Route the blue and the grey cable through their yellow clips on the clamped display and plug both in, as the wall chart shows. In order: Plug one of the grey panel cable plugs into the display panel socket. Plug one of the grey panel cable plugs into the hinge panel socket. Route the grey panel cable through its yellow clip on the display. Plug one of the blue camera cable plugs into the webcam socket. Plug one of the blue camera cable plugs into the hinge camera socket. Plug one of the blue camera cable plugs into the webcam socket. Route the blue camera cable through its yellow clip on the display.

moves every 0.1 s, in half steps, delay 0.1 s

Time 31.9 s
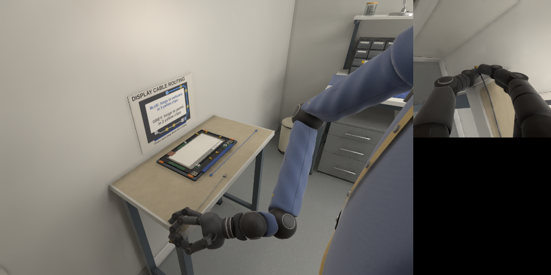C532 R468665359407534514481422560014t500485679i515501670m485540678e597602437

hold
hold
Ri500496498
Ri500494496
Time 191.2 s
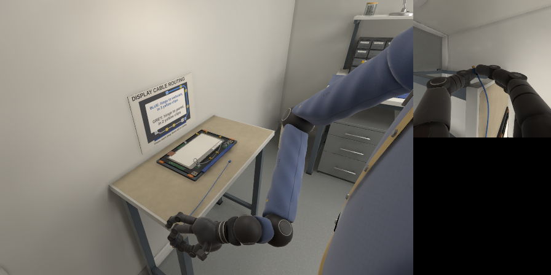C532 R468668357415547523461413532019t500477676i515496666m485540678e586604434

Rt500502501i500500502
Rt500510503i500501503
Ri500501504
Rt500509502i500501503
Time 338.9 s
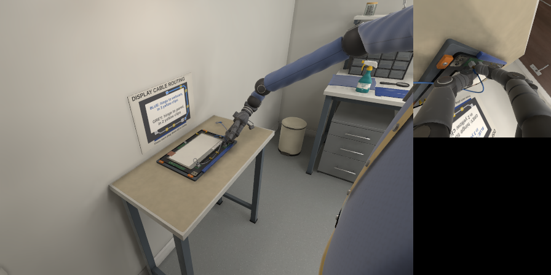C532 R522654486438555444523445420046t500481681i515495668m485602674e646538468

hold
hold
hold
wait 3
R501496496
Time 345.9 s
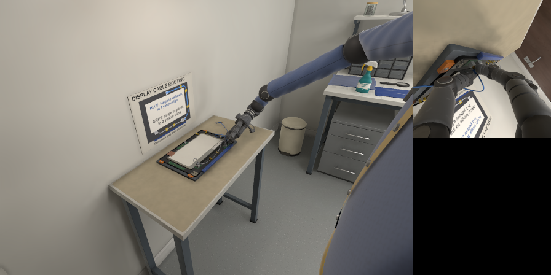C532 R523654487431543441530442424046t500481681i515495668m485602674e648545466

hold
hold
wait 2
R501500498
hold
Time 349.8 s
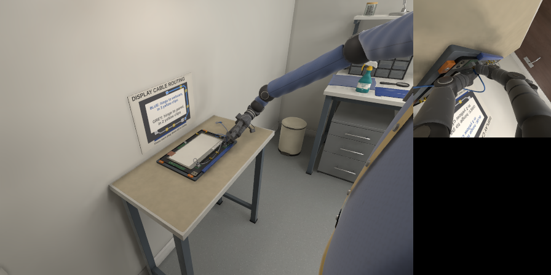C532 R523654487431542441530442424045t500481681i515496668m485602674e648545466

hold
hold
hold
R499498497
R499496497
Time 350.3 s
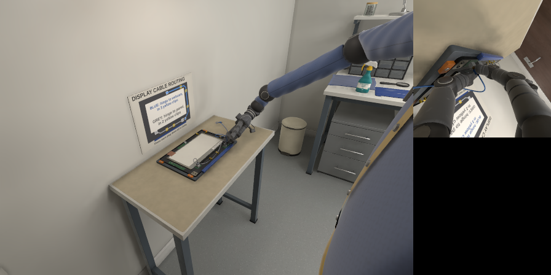C532 R523654487431542441530442424045t500481681i515496668m485602674e648545466

R501494498
R501492496
hold
hold
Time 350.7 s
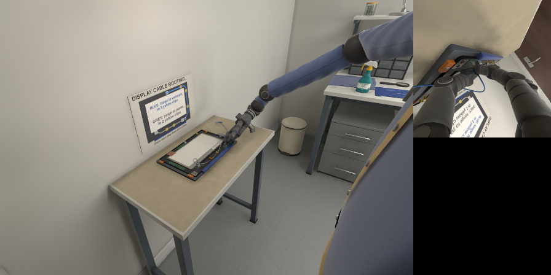C532 R523654487431543441530442424045t500481681i515495668m485602674e648544466

R499494497
hold
hold
hold
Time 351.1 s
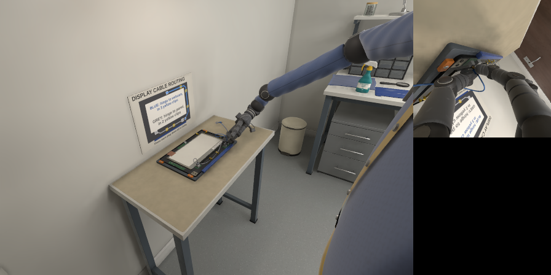C532 R523653487431543441530442424045t500481681i515495668m485602674e648544466

R501498496501500503500
R502498494504500506500
R502498494507500509500
R500496494507500509500
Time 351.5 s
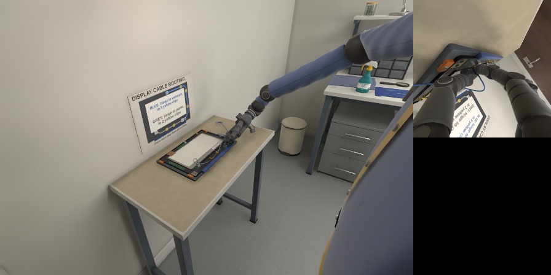C532 R523654487430542442531445423045t500481681i515495668m485602674e649544466

R502498494505500508500
R500498496505500508500
hold
hold
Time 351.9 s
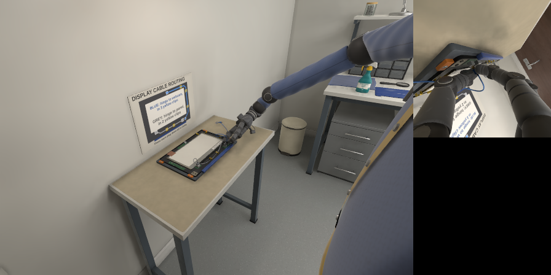C532 R523654486428540443535450421045t500481681i515495668m485602674e652546465

hold
hold
hold
hold
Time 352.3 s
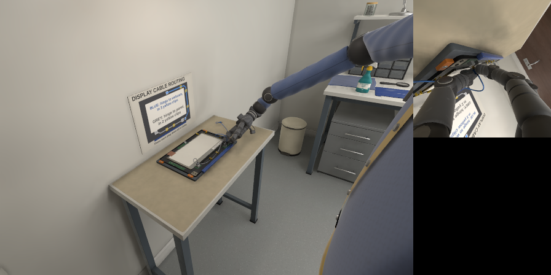C532 R523654486428540443535450421045t500481681i515495668m485602674e652546465

R501500496
hold
R499500497
R499500497
hold
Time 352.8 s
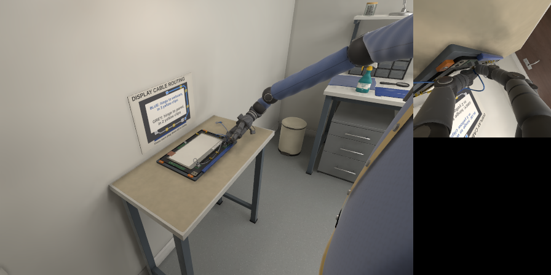C532 R523654486428540443535450421045t500481681i515495668m485602674e652546465

hold
hold
hold
R499500497
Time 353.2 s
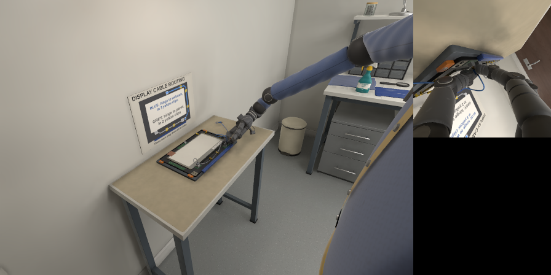C532 R523654486428540443535450421045t500481681i515495668m485602674e651546465

hold
hold
R501500498
hold
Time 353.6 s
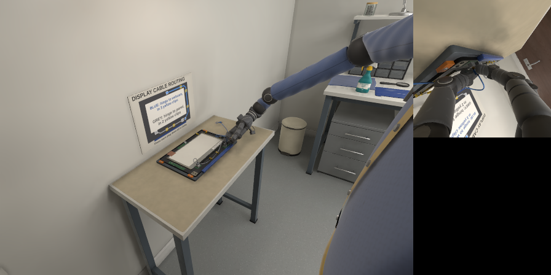C532 R523654486428540443535450421045t500481681i515495668m485602674e651546465

hold
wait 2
R501500498
R500500500
R502500501
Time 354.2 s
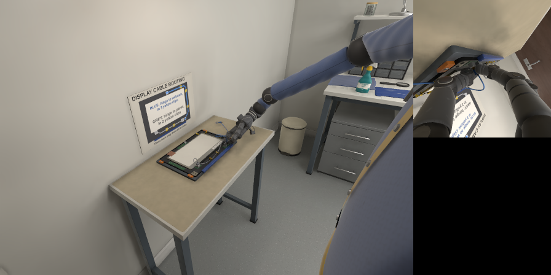C532 R523654486428540443535450421045t500481681i515495668m485602674e651546465

hold
hold
hold
hold
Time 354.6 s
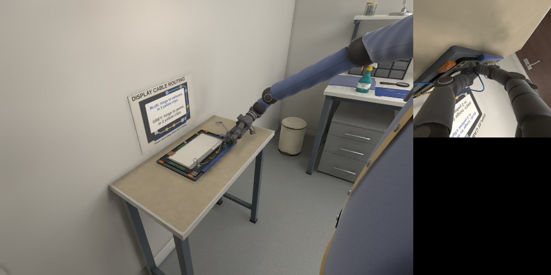C532 R523655486428540443535450421045t500481681i515496668m485602674e651546465

hold
hold
R502500501
hold
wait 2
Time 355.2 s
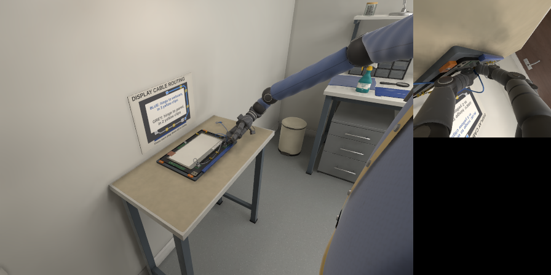C532 R523655487428540443535450421045t500481681i515496668m485602674e651546465

R503500499
hold
hold
R501500498
hold
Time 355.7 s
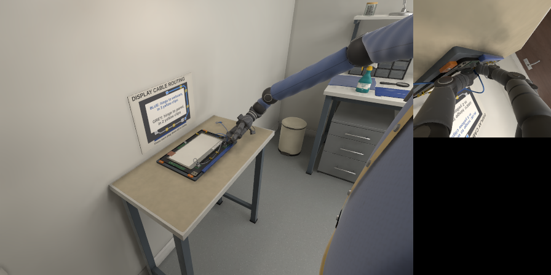C532 R524655487428540443535450421045t500481681i515496668m485602674e651546465

hold
hold
R503502499
hold
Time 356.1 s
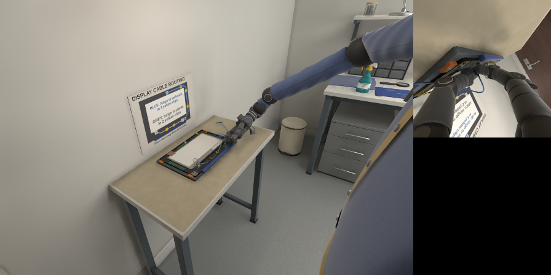C532 R523655487428540443535450421045t500481681i515496668m485602674e651546465

R501504498
hold
hold
R503500499
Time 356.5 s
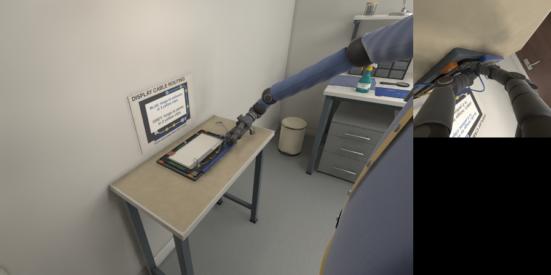C532 R523655487428540443535450421045t500482681i515496668m485602674e650547465

hold
hold
Rt500490499i500499500m500502498
Rt500486498
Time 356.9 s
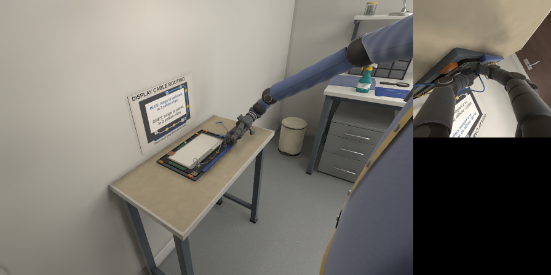C532 R523655487428540443535450421045t500481681i515496668m485602674e650547465

Rt500488497
Rt500488498i500499499
Rt500489501i500499499
Rt500490504
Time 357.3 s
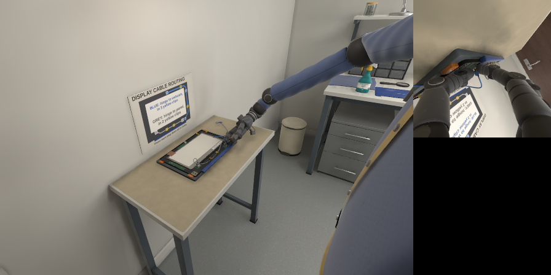C532 R524655487428540443535450421057t500471677i515497669m485603672e651547465

Rt500496505
Rt500502505
Rt500504504
R498500495500500500500t500503503
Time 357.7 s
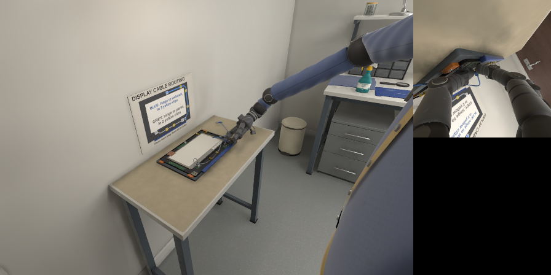C532 R524655487428540443535450421055t500473681i515496668m485603672e651547465

Rt500500501
Rt500496499
Rt500492496
Rt500490496
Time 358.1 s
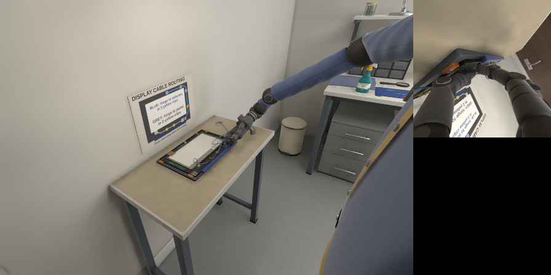C532 R524655487428540444535450420053t500475682i515497668m485603672e651547465

Rt500490495
Rt500490497
Rt500491500
Rt500494505
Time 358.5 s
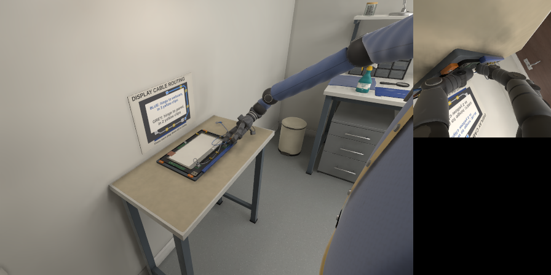C532 R524655487428540443535450421058t500469675i515496668m485603672e651547465

hold
hold
Rt500494503
hold
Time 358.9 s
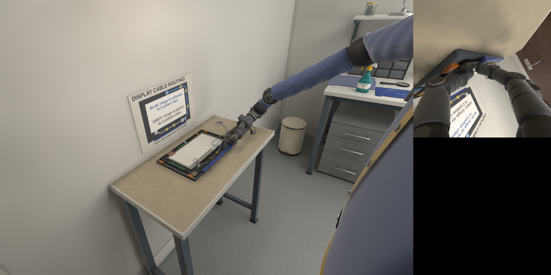C532 R524655487428540444534450420057t500471679i515496668m485603672e651547465

hold
hold
hold
hold
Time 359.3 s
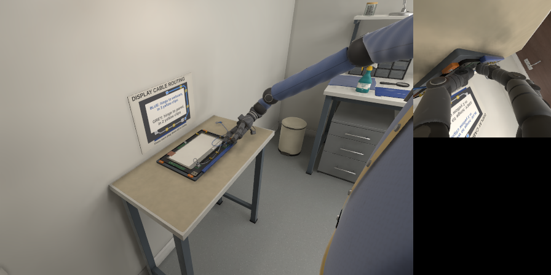C532 R524655487428540444534450420057t500471679i515496668m485603672e651547465

hold
R497490497
R497478497501500498500
R495472496506500496500
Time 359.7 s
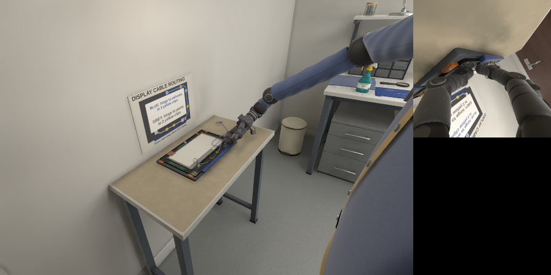C532 R524654487428540444534450420059t500469680i515496668m485603672e651546465

R495472496511498494500t500496502
R492476493518498488500
R491480490522500483500
R488484487525500480500e496452511
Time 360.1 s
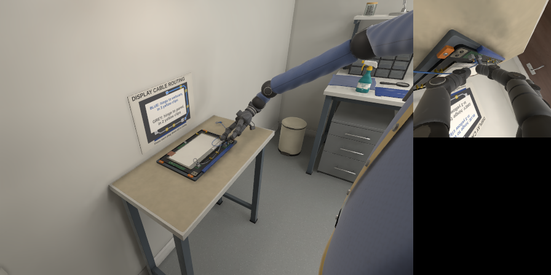C532 R522650487431550448532456416064t500463682i515496668m485604672e653540466

R487486489528500479500
R485486490529500479500
R485488488530500477500
R486488486530498477500
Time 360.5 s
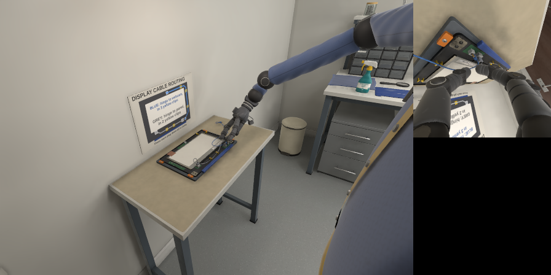C532 R520649485439568460526469409064t500463682i515496668m485604672e654531468

R488488487528498479500
R491490490518500486500
hold
hold
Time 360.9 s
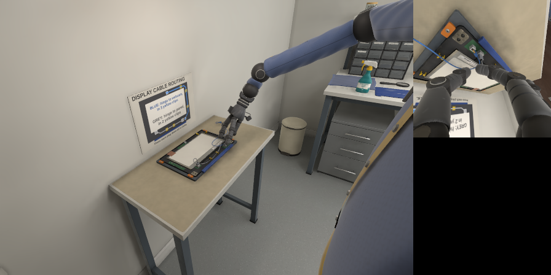C532 R518648484448581472523481404064t500463682i515496668m485604672e652525469

hold
R489498513504502489500
R477500527510504480500
R467498535512504475500
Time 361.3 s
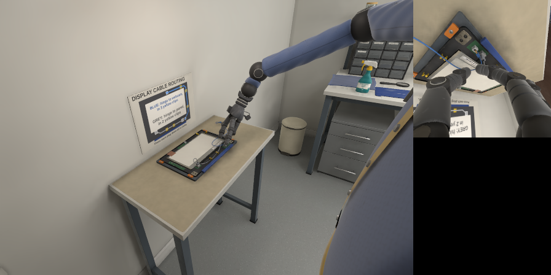C532 R517648486452583473521482404064t500463682i515496668m485604672e650525470

R471502536513504471500
R471500536513506471500e402480516
R471498536513506473500e399476512
R471498536513506471500e395480506
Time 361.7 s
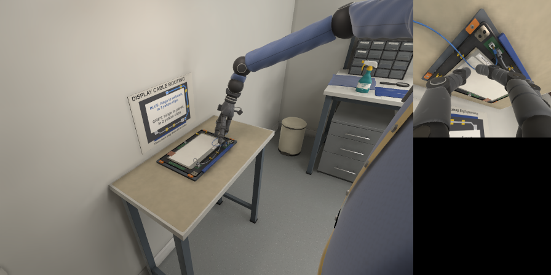C532 R511649495469594483514487402064t500463682i515496668m485604672e628520474

R473498532513504473500
R481500521509502482500
hold
hold
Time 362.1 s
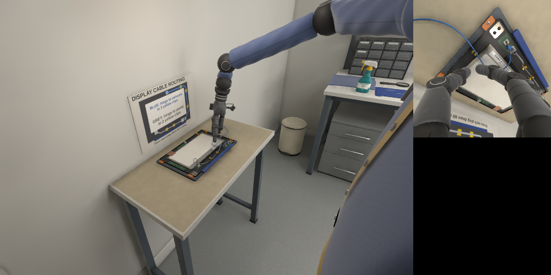C532 R507650500481597488511490401064t500463682i515496668m485604672e616518474

hold
hold
hold
Rt500516495i500511507m500493503
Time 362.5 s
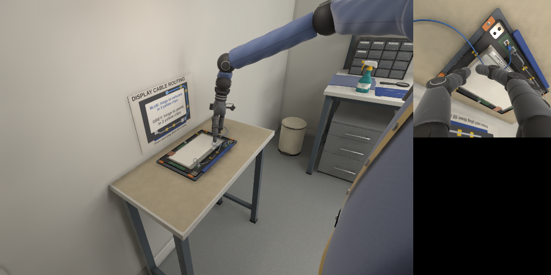C532 R507650500481598489511491401064t500463682i515496668m485604672e615518474

Rt500519494m500490504
Rt500517495i500511507m500485506
Rt500509498i500507505m500486505
Rm500487504
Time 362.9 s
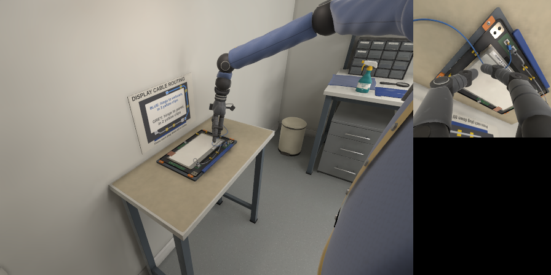C532 R507650500481598489511491401046t500481677i515507675m485592676e615518474

Ri500503502m500490502
Rm500491502
Rm500492501
Rm500492500
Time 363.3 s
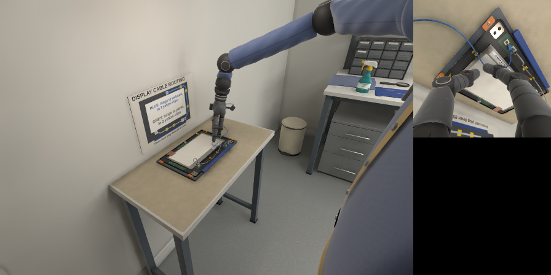C532 R507650500481598489511491401038t500484677i515510678m485579680e615518474

Rm500493500
Rm500493499
Rm500493499
R500498496500502500500m500493499
R501508492500512500500m500493499
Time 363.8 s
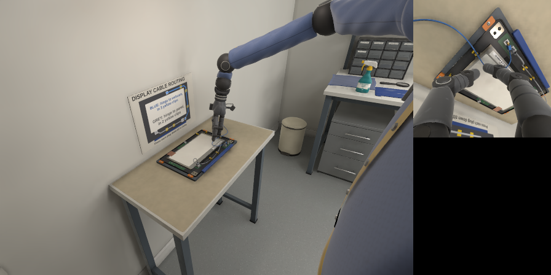C532 R507650500481598489511491401033t500484677i515510678m485568679e615518474

R501520487500520500500m500495499
R501524485500518500500
R500520489502514501500
R501518492m500499500
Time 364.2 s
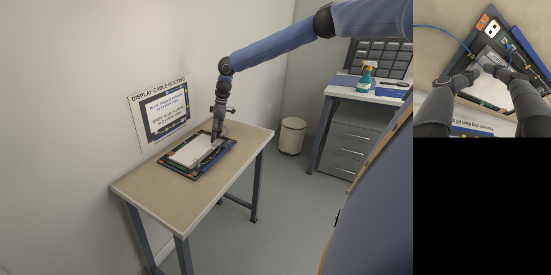C532 R507653499480598491500491400030t500484677i515511678m485561678e616521474

R501514496500504500500
R501506498
Rt500499500
Rt500498500i500500501
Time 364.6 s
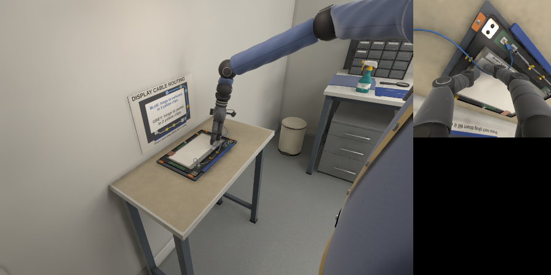C532 R507656498480598492496491400029t500485677i515511678m485561678e616523474

Rt500497500
Rt500496501
Ri500500502
hold
R501502496
R503500497
R503500497t500502500i500502500
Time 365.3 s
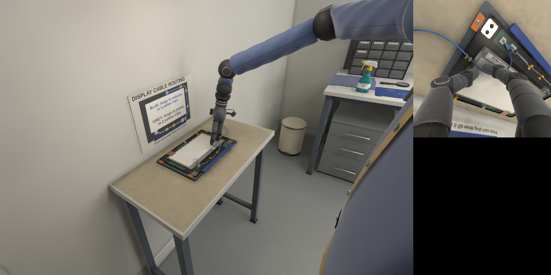C532 R507656498480598491496490401031t500482677i515509678m485561678e616523474

Rt500504500i500503499
Rt500506499i500504498
Rt500506499
Rt500503500i500501500
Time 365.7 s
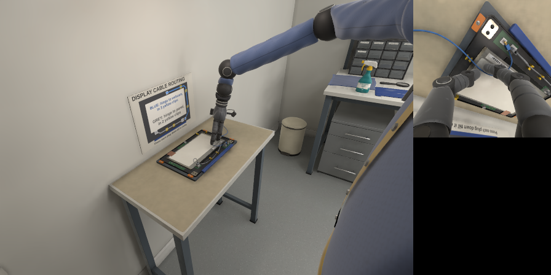C532 R508656498480598492496491401028t500486676i515512677m485561678e617523474

Rt500499500i500499501
Rt500494501i500498501
Rt500501500i500488495
Rt500504500i500486494
Rt500509499i500488494
Rt500510498
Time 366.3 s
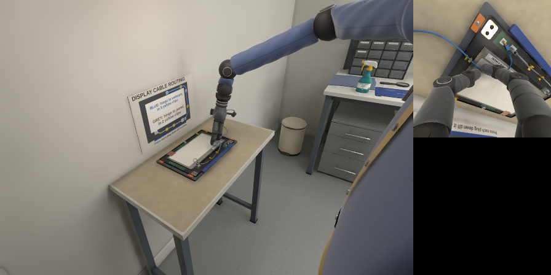C532 R508656498480598492496491401022t500488676i515504674m485561678e617523474

hold
Rt500503499
Rt500499499
Rt500498499
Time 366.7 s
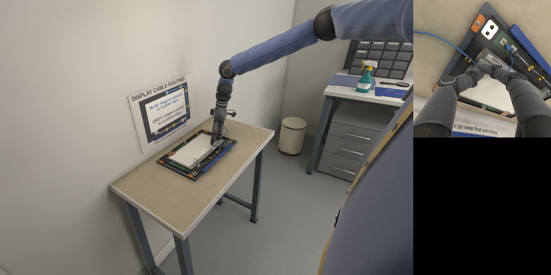C532 R508656498480598492496491400017t500493676i515503674m485561678e617523474

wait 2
R499496497
hold
Rt500501500
R501494498
R501488498t500501500
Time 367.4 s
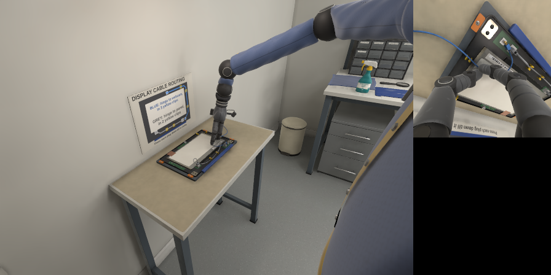C532 R507656498480598492496491401019t500489676i515501673m485561678e617523474

R501480496
R500472496
R499468497
R499470497
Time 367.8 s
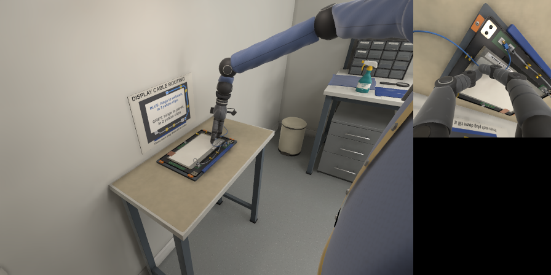C532 R508653498480598492496491400020t500489676i515501673m485561678e618521474

R501476498
R501486496
hold
hold
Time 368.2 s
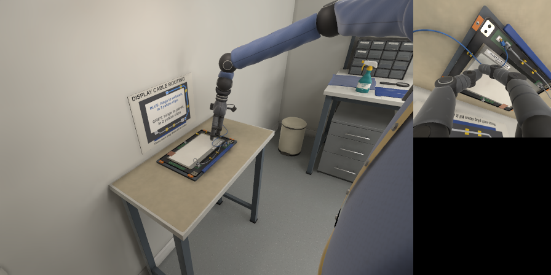C532 R508649498480598492496491400020t500489676i515501673m485561678e619519474

Rt500494500
Rt500493500
hold
hold
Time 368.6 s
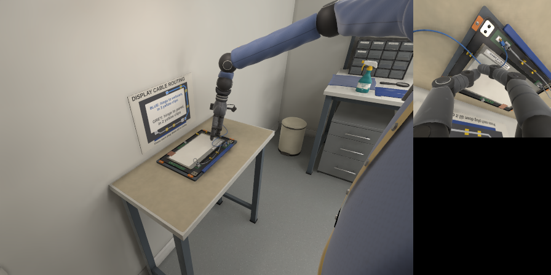C532 R508649498480598492496491401024t500484676i515499672m485561678e619519474

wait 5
Ri500508505
Ri500509505
Ri500509505
hold
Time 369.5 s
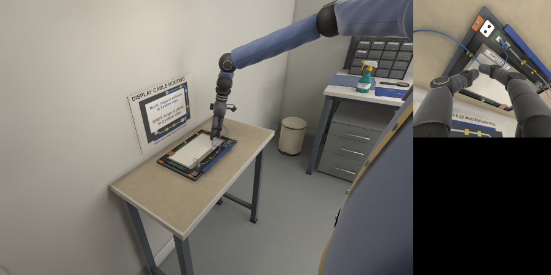C532 R508649498480598492496491401028t500482676i515504675m485561678e619519474

hold
hold
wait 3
R504506501500502489500
R505516504497504480500e430500499
